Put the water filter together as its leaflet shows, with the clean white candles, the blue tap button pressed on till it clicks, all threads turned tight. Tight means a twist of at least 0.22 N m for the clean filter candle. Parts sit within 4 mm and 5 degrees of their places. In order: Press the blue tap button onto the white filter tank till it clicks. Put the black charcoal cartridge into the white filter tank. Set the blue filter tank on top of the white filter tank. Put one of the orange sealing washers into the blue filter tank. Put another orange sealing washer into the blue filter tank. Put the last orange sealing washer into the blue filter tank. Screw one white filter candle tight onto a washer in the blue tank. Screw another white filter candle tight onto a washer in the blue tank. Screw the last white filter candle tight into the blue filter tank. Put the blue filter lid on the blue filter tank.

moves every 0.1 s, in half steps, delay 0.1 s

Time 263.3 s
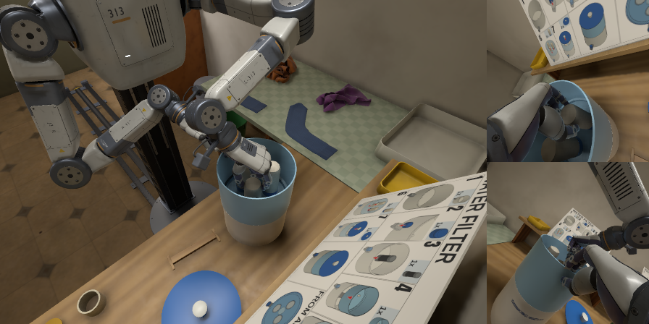C549 R484629372546582466566443451000t515539624i524555626m507554625r490543556l478542551e377637365 L503632345500600500407500538025t515482624i515427625m506457566r490459558l479460552e530556415

L499502498501604502500e547478567
Re498496501 L499502498501604502500e544474569
L499502498498602501500m500499499r499499499
L497502499498598501500e525472551
L496502500499592503500
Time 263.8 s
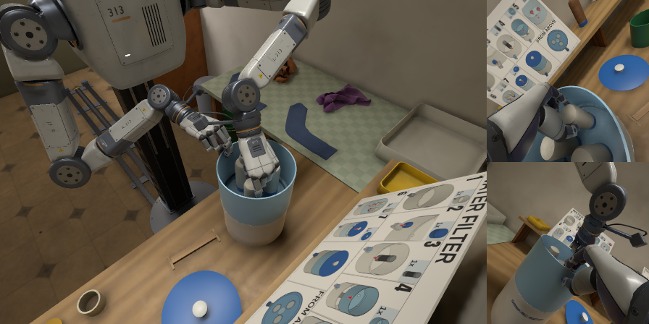C549 R484629372546582466566443451000t515539624i524555626m507553625r490543556l478542551e376636365 L503632345501600500479500598025t515481624i515427626m506456563r490458556l478459551e540549431

L497502499499570503500
L500502500499550503500e492460495
L500502500501542502500
L499502498500540500500e494488490
L499502498500540500500e510534508
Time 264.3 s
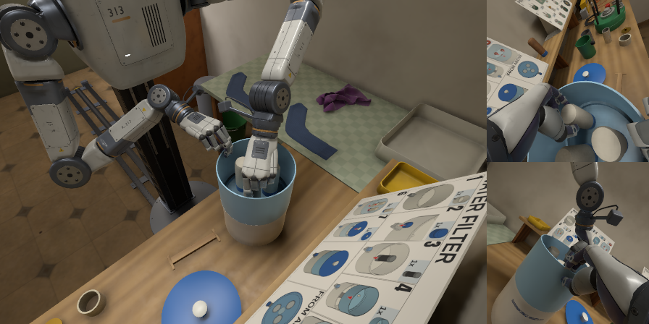C549 R484629372546582466566443451000t515539624i524555626m507553625r490543556l478542551e376636365 L502632345500600500530500595025t515482624i515427626m506456563r490458556l478459551e539540431

L500502500500544500500e521572527
L500502500500550500500e521596527
L500502500500554500500e510600515
L500502500500558500500e498594504
L498502501500574500500
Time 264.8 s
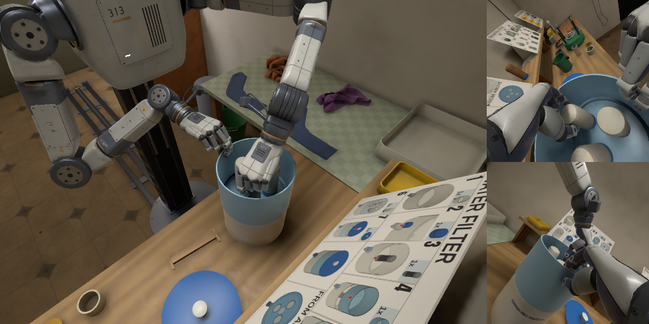C549 R484629372546582466566443451000t515539624i524555626m507553625r490543556l478542551e377636365 L502632345500600500570500572025t515482625i515427626m506456563r490458556l478459551e542563436

L499502503502590499500
L499502503502598499500
L500502500500602500500
L501502502500604500500e439502411
L499502503502604499500
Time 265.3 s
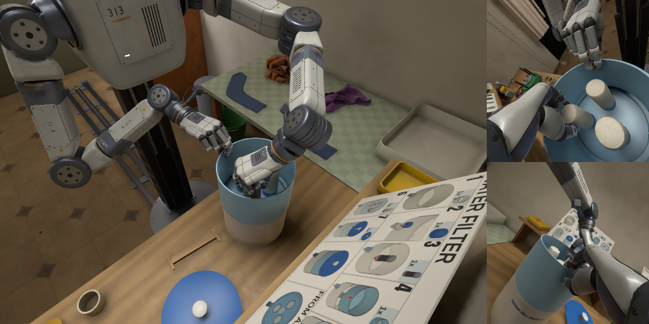C549 R484629372546582466566443451000t515539624i524555626m507553625r490543556l478542551e376636365 L502632345500600499599500489025t515481624i515427626m506456563r490458556l478459551e530571418

L501502502502606499500
L501502502502602499500
L501502502501586497500e440484446
L501502502501564497500
L502502503501536497500
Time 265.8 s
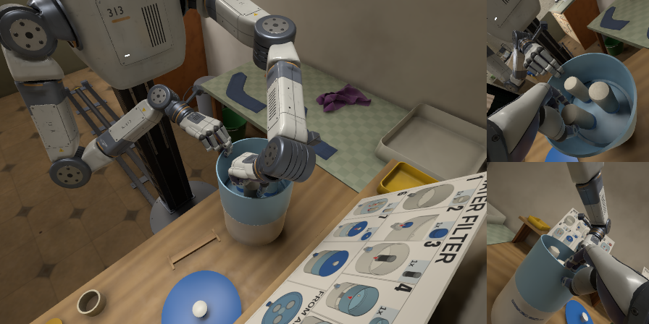C549 R484629372546582466566443451000t515539624i524555626m507553625r490543556l478542551e377636365 L502632345499600500559500419026t515482625i515428626m506456563r490458556l478459551e514568401

hold
L503502501
hold
Lt502485497i501514497m500499500
L503500501t501494499i501505499m500499500
L504498500500498500500t500501500i500499500m500501500
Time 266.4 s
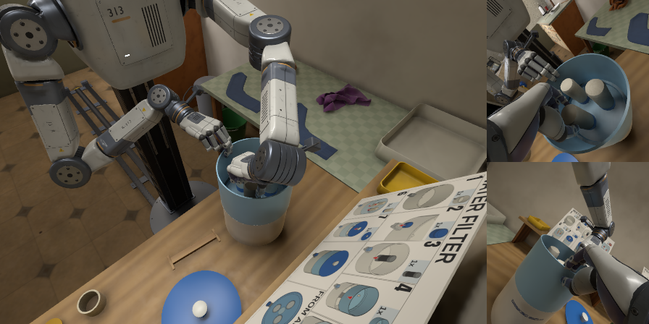C549 R484629372546582466566443451000t515539624i524555626m507553625r490543556l478542551e376636365 L502632345500600500554500416026t515483625i515428625m506455563r490458556l478459551e513568400

Rt502517493i498492496 L503498498500482500500t500503500i500497500m500501500
L502500499500460500500t500505500i500496500
L500500500500432500500t500507500i500492500m500501505r500502503l501502502
L500500500500408500500t500503500m500501507r500502506l500502505e566506565
L502498499500396500500i500496500m500500508r500502506l500502505
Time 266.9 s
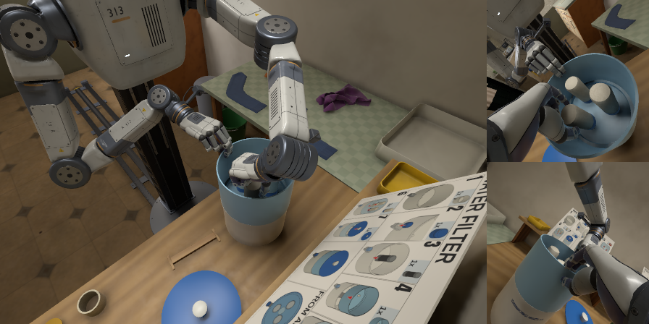C549 R484629372546582466566443451000t515539623i523554625m507553625r490543556l478542551e376636365 L502632345500600500582500443036t515489625i515420626m506457566r490459558l479460552e522570408

L501498502500392500500m500500506r500500503e578504590
L500498500498392501500r500500502l501500502
L500498500498394501500m500500502r500500502l501500502
L500498500498400501500e550484587
L498498501497408499500r500500502l500500502e539460565
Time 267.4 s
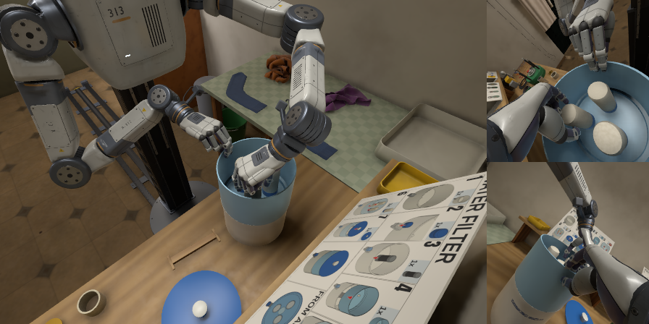C549 R484629372546582466566443451000t515539623i523554625m507553625r490543556l478542551e376636365 L503632345501600501592499538036t515489625i515418626m506457574r490460564l479461558e539569431

L499498498497418499500r500500502e527446542
L499500498498432501500
L500500500498442501500
L498500501498446501500e502446503
L498498501498446501500
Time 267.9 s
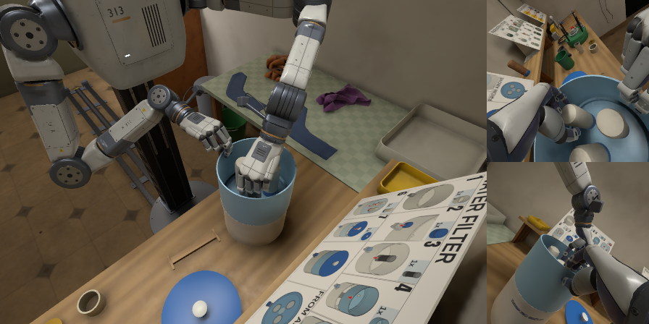C549 R484629372546582466566443451000t515539623i523554625m507553625r490543556l478542551e376636365 L503632345500600501548499588037t515489625i515418626m506457574r490460566l478461559e543555437

L498498501500446500500e496460493
Re500498500 L500500500500446500500
L499500498500446500500
L499500498500438500500
L500500500500418500500
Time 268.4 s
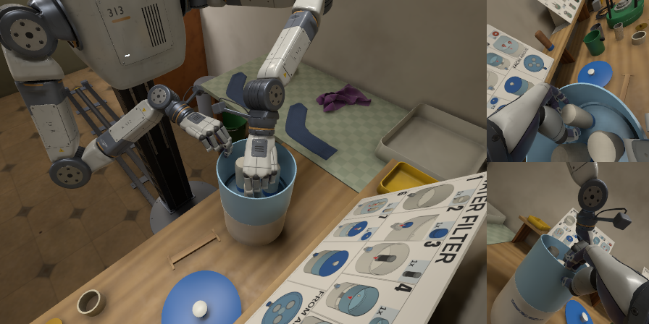C549 R484629372546582466566443451000t515539623i523554625m507553625r490543556l478542551e376636365 L502632345500600501499499600037t515489625i515418626m506457574r490460566l478461559e542554435

L502498499500400500500e481532458
L501498497499394498500
L498500497499392498500e454530423
L500502500502392499500
L501500502502392499500e443528425
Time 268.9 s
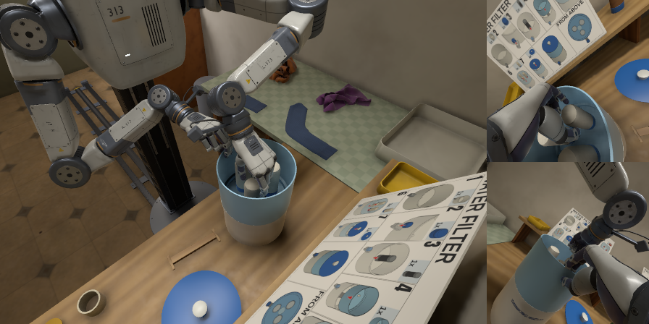C549 R484629372546582466566443451000t515539623i523554625m507553625r490543556l478542551e376635365 L503631345500600499419500558037t515489625i515418626m506457574r490460566l478461559e533563420

L498500501502392499500
L498500501503390501500e437524433
L498502501503392501500e441490440
Ri499493498 L498498501503402501500
L498496501503428501500
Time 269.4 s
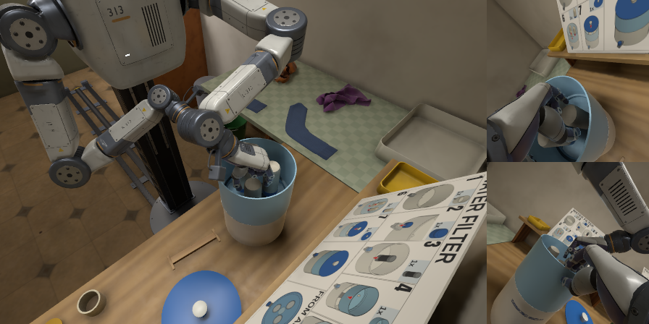C549 R484629372546582466566443451000t515539623i523554625m507553625r490543556l478542551e376636365 L503631345500600499407500462037t515489625i515418626m506457574r490460566l478461559e518566404

L499502503503456501500
L501500502500476500500
L500500500500488500500
hold
hold
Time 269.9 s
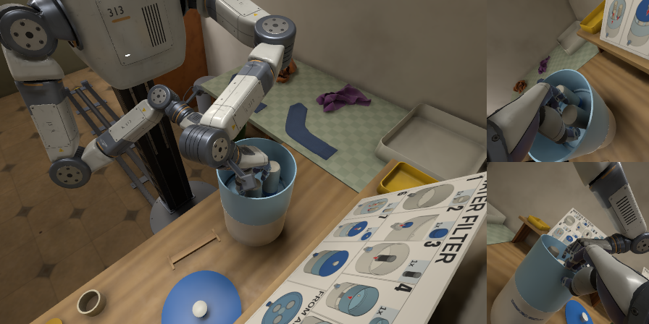C549 R484629372546582466566443451000t515539623i524554625m507553625r490543556l478542551e376636365 L503631345500600500424500435037t515489625i515418626m506457574r490460566l478461559e515569402

hold
L501502502t500495500i500505500
L501504502
Li500505500
L500504500t500496500i500506500
Lt500496500
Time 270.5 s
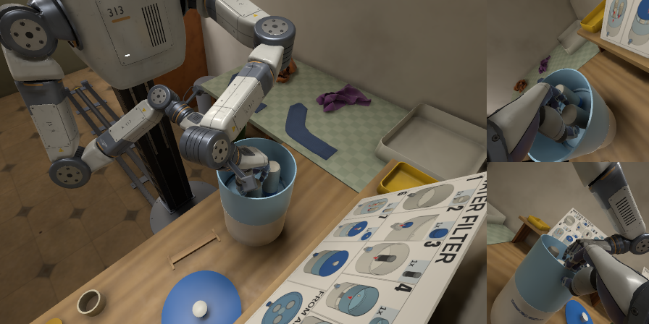C549 R484629372546582466566443451000t515539623i524554625m507553625r490543556l478542551e376636365 L503632345500600500424500435029t515484625i515423626m506457574r490460566l478461559e515569402

Lt500501500i500506500
L500502500t500496499i500505499
Lt501489498i501511498m500500498r500499498l501499498
L498502501500510500500t501482497i502516496m500500497r500500497
L500502500500522500500i502517496m500500497r500500497l501500497e509478504
L500502500500542500500t500482497i502518496m500500497r500500497l501500498e515462505
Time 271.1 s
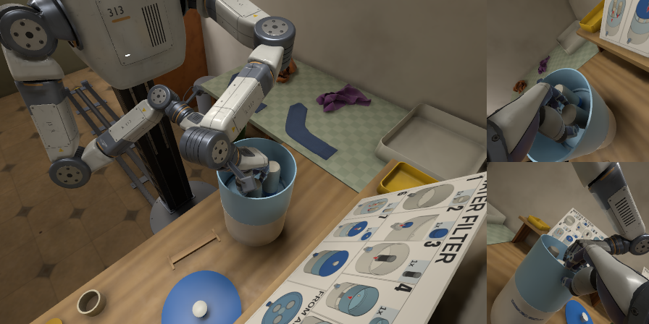C549 R484629372546582466566443451000t515539623i524554625m507553625r490543556l478542551e376636365 L503632345500600500421500439025t516482624i515427625m507457572r490460564l479460558e516568402

L500502500500562500500m500500497r500500497l501500498
L502502499500582500500m500500497r500500497l500500498e536466527
Re503506501 L502502499500594500500m500500497l500500498
L500502500500600500500m500500497r500499497l500500498
L499500498501602502500
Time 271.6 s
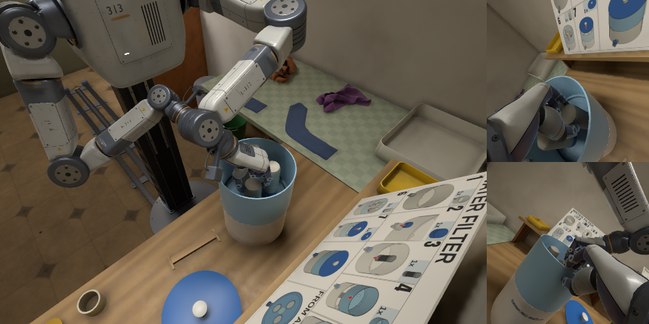C549 R484629372546582466566443451000t515539623i524554625m507554625r490543556l478542551e376636365 L503633345501600500400501506025t515482624i514427625m507457567r490460560l479460554e526558411

L499502498501602502500m500500497r500499498l500499498
L499502498498604501500e551476570
L499502498498602501500
L499502498500602500500m500498499r500499499l500499499e539472565
Re500500500 L498502501500600500500
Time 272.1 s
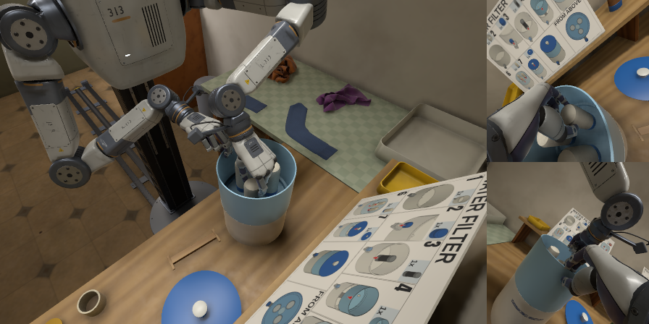C549 R484629372546582466566443451000t515539623i524554625m507553625r490543556l478542551e376635365 L503633345500600501449500586025t514481624i514427625m507457563r490459557l478459552e539551428

L498502501499596503500e513464532
L498502501499576503500r500499499
L499502498499554503500
L499502498501542502500
L502502499500538500500
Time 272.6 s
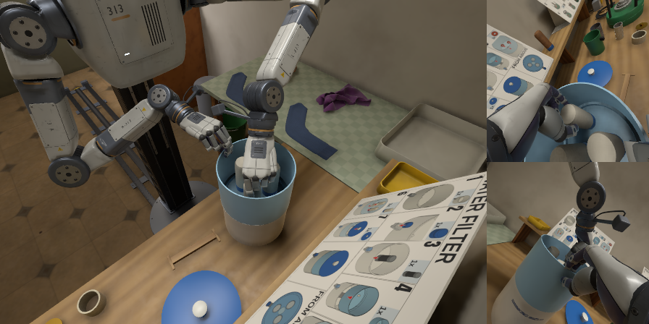C549 R484629372546582466566443451000t516539623i524554625m507553625r490543556l478542551e376635365 L502633345500600500518500598025t514481624i514427625m507455563r490457556l478459551e539541431

L501502497500538500500e504514507
Rt501517494 L501502497500542500500e520568525
L500502500500550500500e523598528
L500502500500554500500e513600520
L500502500501554502500e501594509
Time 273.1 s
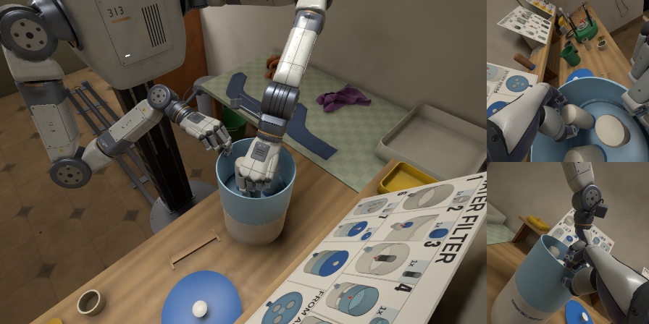C549 R484629372546582466566443451000t515538624i524554625m507553625r490543556l478542551e376636365 L502633345501600500556500583026t514481624i514427625m507455563r490457556l478459551e542557435

L500502500501568502500e487584487
L500502500502588499500
L500502500500600500500
L500502500500604500500
L499502503500602500500e443500413
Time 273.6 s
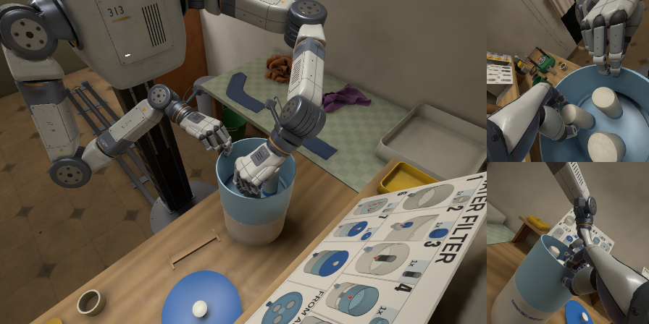C549 R484629372546582466566443451000t515538624i524554625m507553625r490543556l478542551e376636365 L502633345500600500598500521026t515481624i514427625m507455563r490457556l478459551e534571423

L499502503502602499500
L501502502501604497500
L501502502501604497500
L501502502502590499500e433486438
L501502502503568498500
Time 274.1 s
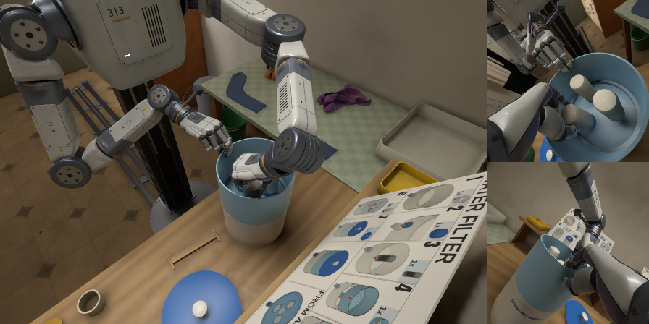C549 R484629372546582466566443451000t515538624i524554625m507553625r490543556l478542551e377636365 L502633345499600499574500432026t515482624i514428625m507455563r490457556l478459551e516569403

L501502502501542497500
L501500502501518497500
hold
hold
L502500499t500488498i502511498
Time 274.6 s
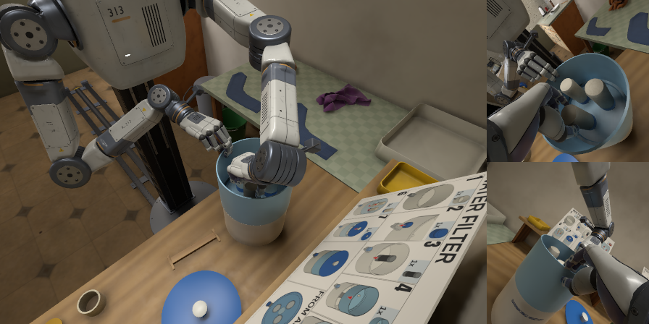C549 R484629372546582466566443451000t515538624i524554625m507553625r490543556l478542551e376636365 L502633345499600500554501416026t515482625i515428625m507455563r490457556l478459551e513568400

L503500498501496497500t500497500i500503500
L504498500501478497500t500502500i500499500
L503498501499458498500t500504500i500497500
L502500499499430498500t501506500i500493500m500500501r500500501l500500501e549506540
L502500499500404500500t501507500i500491500m500501505r500500503l500500503
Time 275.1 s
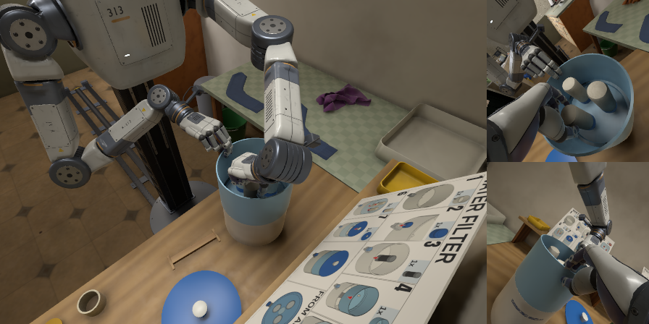C549 R484629372546582466566443451000t515539624i524554625m507553625r490543556l478542551e376636365 L502632345500600500571500430031t514486625i515425626m507455563r490457556l478459551e518569404

L503500501498394501500t500503500i500494500m500502507r500501503l500501503e580508582
L503498501498392501500t500499500i500498500m500502508r500502506l501502505
L501498502498392501500t500498500m500500506r500501504l500501503
L500498500498394501500r499500504l500500503e560492592
L500498500498402501500r500500502l500500502
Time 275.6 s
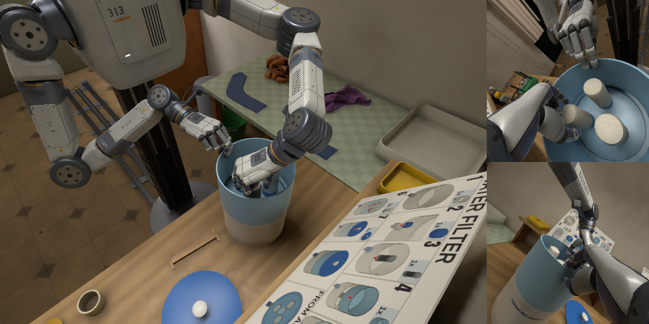C549 R484629372546582466566443451000t515539624i524554625m507553625r490543556l478542551e376636365 L502633345501600501598499521036t515488625i515418626m507457573r490459562l478460557e537570428

L502498499498408501500m500500501r500500502e537460562
L500500500498418501500r500500502l501500501
L500500500497434499500l501500501e515450524
L500500500497444499500r500501501
L500498500498446501500l500501501e500444496
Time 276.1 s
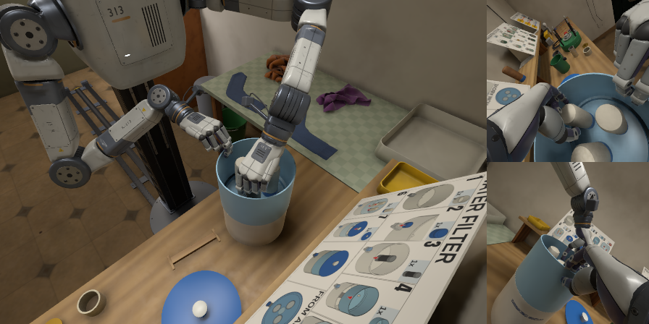C549 R484629372546582466566443451000t515539624i524554625m507553625r490543556l478542551e376636365 L503632345501600500556499583036t515488625i515418626m507456574r490459565l479460559e543558437

L498500501500446500500
L498500501500448500500e495464492
Re502502499 L500500500501448502500
L502498499500446500500
L501498497500436500500
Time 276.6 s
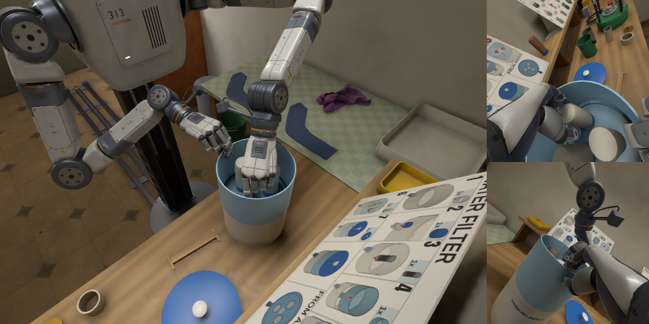C549 R484629372546582466566443451000t515539624i524554625m507553625r490543556l478542551e376636365 L502632345500600501510499599036t515488625i515418626m507456574r490460566l478461560e542551436

L499502498500418500500
L501498497499402498500
L501498497499394498500e469528439
L499500498500392500500
L500500500502390499500e451526425
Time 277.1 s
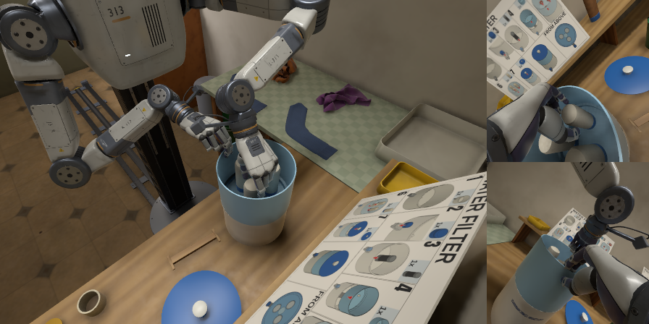C549 R484629372546582466566443451000t515539624i524554625m507553625r490543556l478542551e377636365 L503632345499600499432500574036t515488625i515418626m507456574r490460566l478461560e536561424

L501500502502392499500
L498500501502392499500e441532433
L497502502503392501500e438524435
L498500501503392501500e440494438
L498500501503402501500
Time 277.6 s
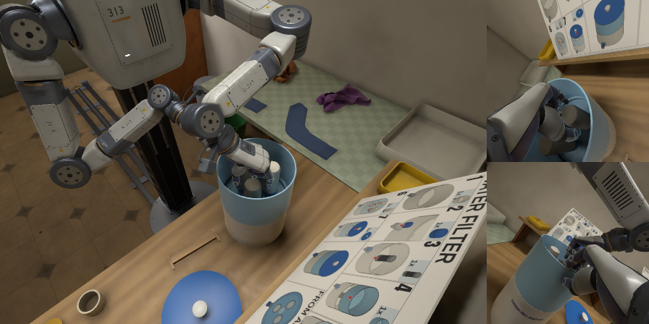C549 R484629372546582466566443451000t515539624i524554625m507553625r490543556l478542551e377636365 L503632345500600499402499481036t515488625i515418626m507456574r490460566l478461560e521566406

L500498500502428499500
L499502503503454501500
L498500501501476502500
L500500500500488500500
L500500500
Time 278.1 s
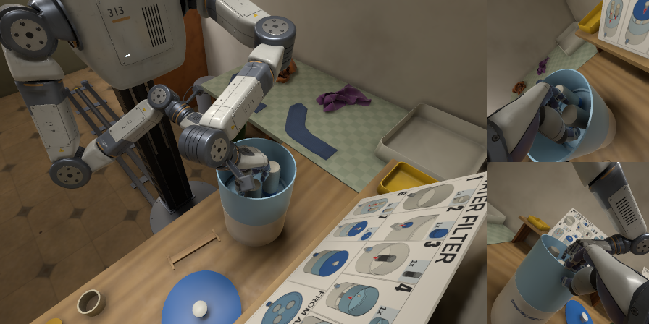C549 R484629372546582466566443451000t515539624i524554625m507553625r490543556l478542551e377636365 L503632345500600500423500436036t515488625i515418626m507456574r490460566l478461560e515570402

hold
hold
L500502500t500497500i500503500
Lt500496500i500504500
L500504500t500496500i500505500
Lt500496500i500506500
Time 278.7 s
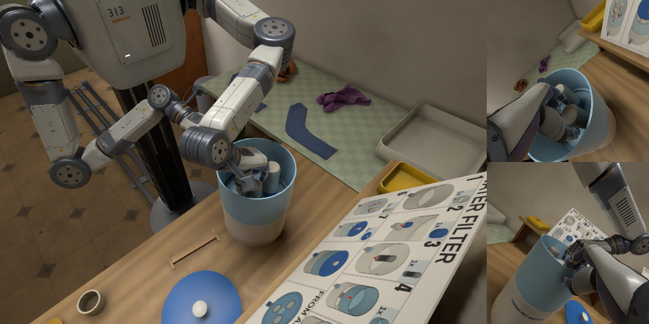C549 R484629372546582466566443451000t515539624i524554625m507553625r490543556l478542551e377636365 L503632345500600500424500435032t515486625i515421626m507456574r490460566l478461560e515570402

Lt500496500i500506500
L500502500t500496500i500507500
Lt500496499i501506499
L500502500500502500500t501487498i502515497m500500498r500500498l501499498
L500502500500510500500t502478495i503523494m500500497r500500497
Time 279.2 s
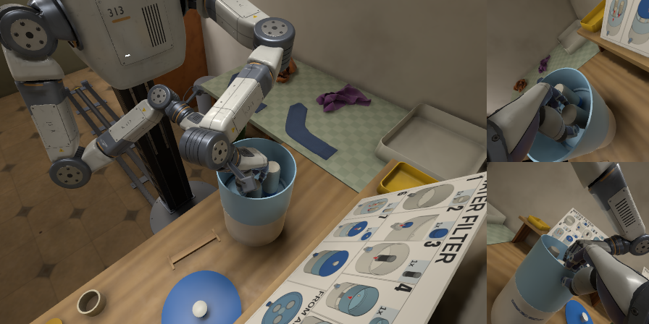C549 R484629372546582466566443451000t515539624i524554625m507553625r490543556l478542551e377636365 L503633345500600500424500435026t515483624i515427626m507456573r490460565l479461559e515570402

L502502499500522500500t502475494i503525493m500500497r500500497l501500497e509478504
L502502499500542500500t501474494i503526492m500500497r500500497l500500497e518458505
L502502499500560500500t501475494m500500497r500500497
L502500499501580502500m500500497r500500497l500500498
L502502499501594502500m500500497r500500497l501499498
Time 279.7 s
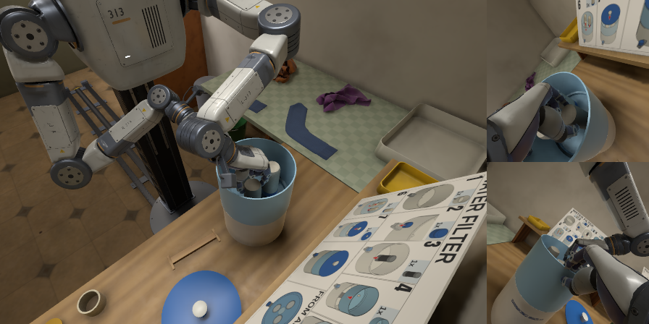C549 R484629372546582466566443451000t515539624i524554625m507554625r490543556l478542551e377637365 L503633345500600500403500476025t515482624i514427625m507456568r490460561l479460555e521562406

L500502500500598500500
L499500498500598500500m500500497r500499497l500499498
L499502498500598500500e550472561
L499502498498598501500
L499502498498600501500m500499498r499499499l500499499e543474565
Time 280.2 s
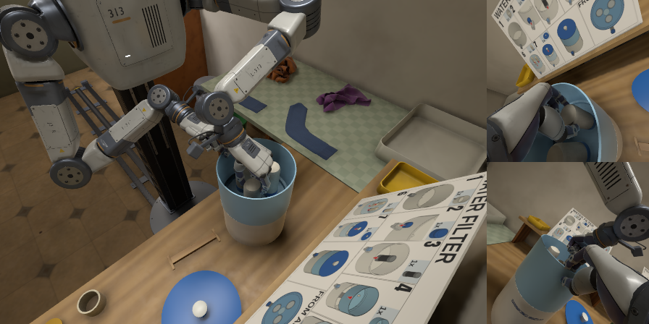C549 R484629372546582466566443451000t515539624i524554625m507554625r490543556l478542551e376636365 L503633345500600500423500564025t516482624i514427625m507456564r490459557l479459552e534555421

L499502498500598500500
L497502499501598502500e530472555
Re500502500 L498502501499596503500t500475494r500498499l500500499
L498502501498576501500
L498502501498554501500e497466502
